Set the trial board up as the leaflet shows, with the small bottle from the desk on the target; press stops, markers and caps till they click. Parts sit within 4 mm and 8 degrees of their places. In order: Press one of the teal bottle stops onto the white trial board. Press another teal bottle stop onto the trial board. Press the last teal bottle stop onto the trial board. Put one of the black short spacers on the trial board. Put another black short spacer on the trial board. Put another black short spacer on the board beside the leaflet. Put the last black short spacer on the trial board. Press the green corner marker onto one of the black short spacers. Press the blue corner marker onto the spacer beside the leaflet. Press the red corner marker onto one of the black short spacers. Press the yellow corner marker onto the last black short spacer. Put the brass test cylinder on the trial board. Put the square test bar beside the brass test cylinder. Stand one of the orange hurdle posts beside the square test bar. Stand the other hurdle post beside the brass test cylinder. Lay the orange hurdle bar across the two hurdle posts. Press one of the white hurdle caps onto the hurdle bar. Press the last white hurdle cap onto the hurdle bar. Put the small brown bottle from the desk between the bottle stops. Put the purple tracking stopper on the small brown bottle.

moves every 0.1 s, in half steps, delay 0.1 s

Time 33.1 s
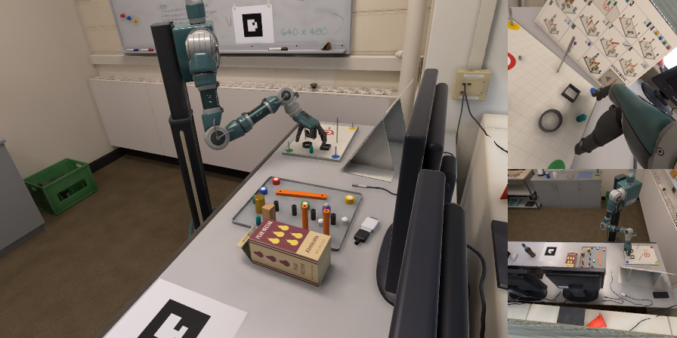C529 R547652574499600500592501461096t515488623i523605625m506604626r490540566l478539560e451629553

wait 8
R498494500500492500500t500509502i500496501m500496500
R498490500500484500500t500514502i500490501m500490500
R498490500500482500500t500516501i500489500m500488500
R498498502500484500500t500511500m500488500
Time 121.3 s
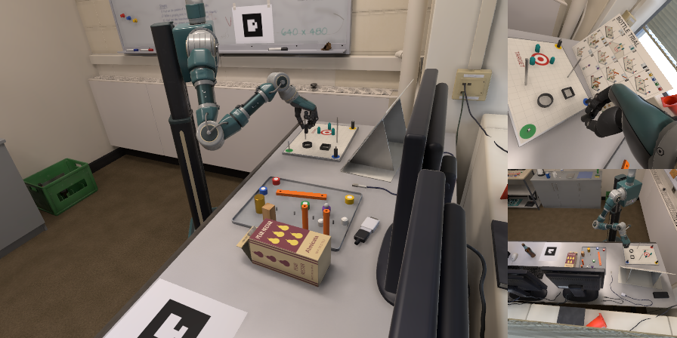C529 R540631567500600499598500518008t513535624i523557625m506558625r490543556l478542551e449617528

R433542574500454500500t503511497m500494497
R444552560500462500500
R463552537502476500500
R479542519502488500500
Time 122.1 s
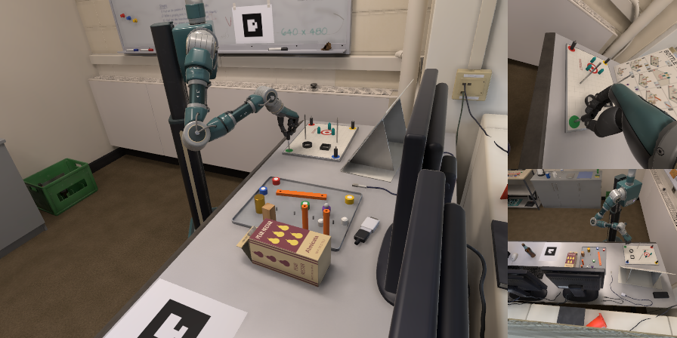C529 R524645585501600500584499554008t514535624i523557625m506558625r490543556l478542551e437615527

hold
hold
hold
R500500500
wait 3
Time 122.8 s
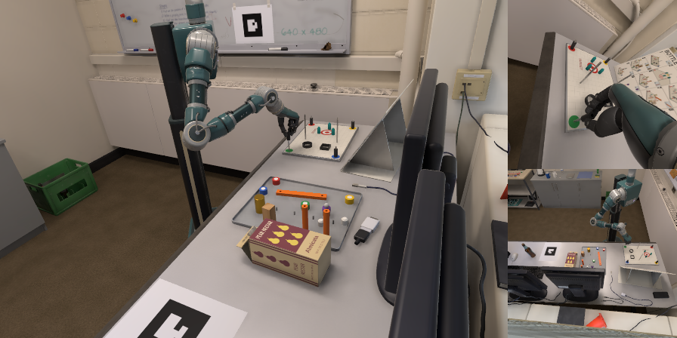C529 R524645584500600500584500554008t514535624i523557625m506558625r490543556l478542551e437615527

R498502504502500498500
R498504504
R498506504502500498500
R498506502
R498508502
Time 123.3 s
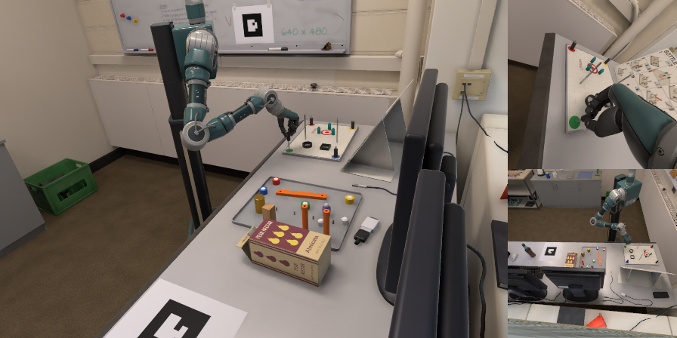C529 R524646584501600501584498554008t514535624i523557625m506558625r490543556l478542551e436615527

R500508502
R500506502
hold
hold
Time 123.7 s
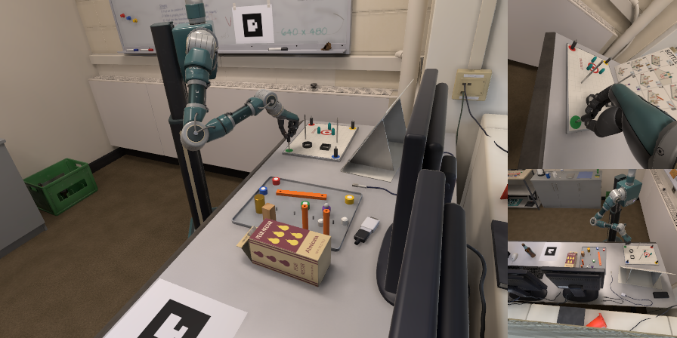C529 R524648585502600501584498554008t514535624i523557625m506558625r490543556l478542551e436615527

hold
R498514502
R498530502
R498540502
R498540500
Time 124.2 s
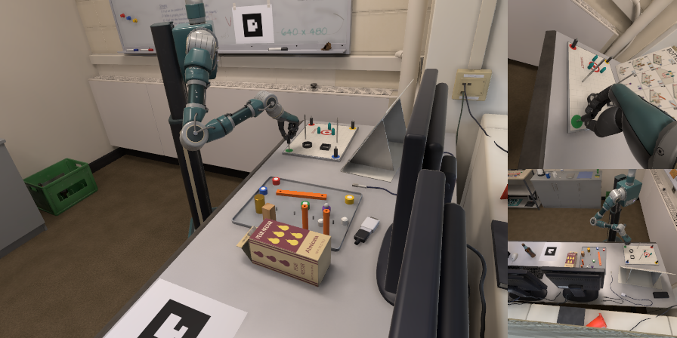C529 R524651585502600501584498554008t514535624i523557625m506558625r490543556l478542551e435615528

R498534500
R498526502
R498516502
R500512502
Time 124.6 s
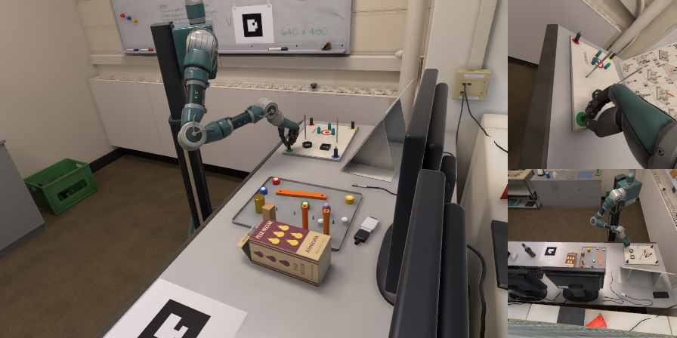C529 R524658584502600501584498554008t514535624i523557625m506558625r490543556l478542551e433616529

hold
hold
hold
Rt502506498i500498499m500497498
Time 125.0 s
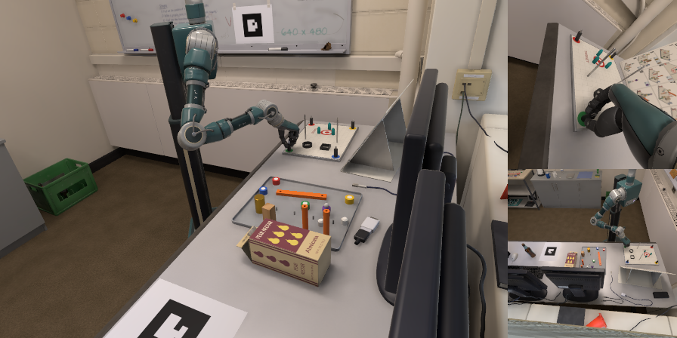C529 R524659585502600502584498554008t514535624i523557625m506558625r490543556l478542551e433616530

R498500500t499500500i500499500m500499500
Rt500499500i500501500m500501500
Rt500498500i500502500m500502500
Rt500498500i500502500m500502500
Rt500497500i500503500m500503500
Rt501492500i500509500m500508500r500498504l501498502
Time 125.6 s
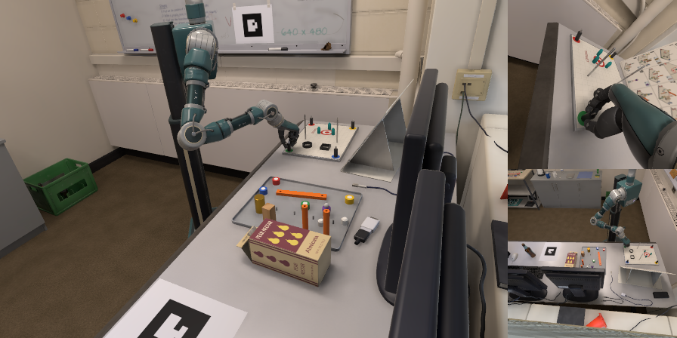C529 R524659584502600501584498554013t514532624i524559625m507561625r490543556l478542551e433616529

Rt501488500i500514500m500513500r500499504l500499502
Rt501486500i500516500m500514500r500498507l501498506
Rm500510500l500500504
Rr500500504l500499502
